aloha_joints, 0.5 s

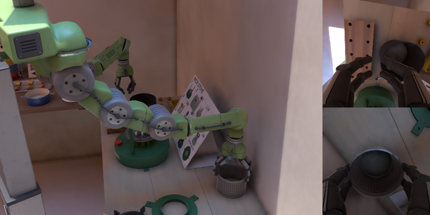R joints 14 41 7 38 147 105 8, 630 -329 83, 0 0 -100, -59 81 0, 106, tips 19 -62 148, 18 61 148, -18 61 148, -18 -61 148. L joints 26 25 34 42 136 125 -88, 570 437 162, 1 0 -100, 95 -30 1, 18, tips 18 17 146, 18 -17 146, -18 -16 146, -18 16 146. Torso joints 815. Base. Camera -235 -1167 1034, 47 74 -48, 83 -55 -2
[0.459, 0.445, 0.588, 0.726, 2.382, 2.183, -1.528, 0.14, 0.018, 0.017, 0.146, 0.018, -0.017, 0.146, -0.018, -0.016, 0.146, -0.018, 0.016, 0.146, 0.237, 0.716, 0.130, 0.669, 2.566, 1.828, 0.132, 0.84, 0.019, -0.062, 0.148, 0.018, 0.061, 0.148, -0.018, 0.061, 0.148, -0.018, -0.061, 0.148, 0.815, 0.000, 0.000, 0.000]

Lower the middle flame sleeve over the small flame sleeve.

[0.460, 0.443, 0.590, 0.727, 2.382, 2.184, -1.529, 0.14, 0.018, 0.017, 0.146, 0.018, -0.017, 0.146, -0.018, -0.016, 0.146, -0.018, 0.017, 0.146, 0.170, 0.600, 0.255, 0.786, 2.476, 2.006, 0.110, 0.73, 0.019, -0.044, 0.150, 0.018, 0.033, 0.149, -0.018, 0.033, 0.150, -0.018, -0.033, 0.149, 0.815, 0.000, 0.000, 0.000]
